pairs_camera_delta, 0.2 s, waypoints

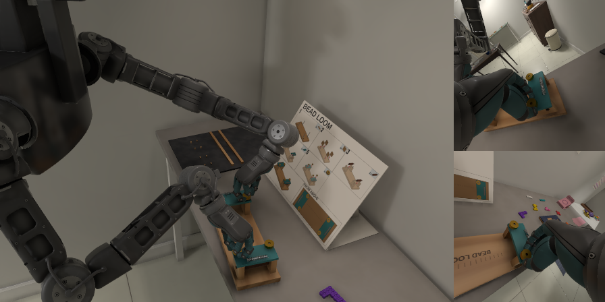R 27 253 996, 1 83 56, 85 29 -43, 17, tips 13 29 124, 24 63 126, 5 60 125, -10 43 56. L 61 133 1177, -1 83 56, 87 -27 41, 19, tips 17 -29 124, 24 -63 125, 6 -62 125, -10 -43 56. Base. Camera 866, 0 -83 -56

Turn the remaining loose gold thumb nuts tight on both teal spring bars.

R: position x=+1 y=-2 z=+3 rotation rx=-0.1 ry=-0.2 rz=+0.0 grip=-15 thumb thumb_x=+4 thumb_y=+9 thumb_z=-2 index index_x=-1 index_y=-5 index_z=-2 middle middle_x=+0 middle_y=-3 middle_z=-1 ring ring_x=+0 ring_y=+0 ring_z=-1 | L: position x=+0 y=+0 z=+0 rotation rx=+0.4 ry=+0.2 rz=+0.1 grip=-15 thumb thumb_x=-2 thumb_y=-9 thumb_z=-2 index index_x=-1 index_y=+5 index_z=-2 middle middle_x=+0 middle_y=+3 middle_z=+0 ring ring_x=+0 ring_y=+0 ring_z=+0 | base forward=+0 left=+0 turn_left=+0.0
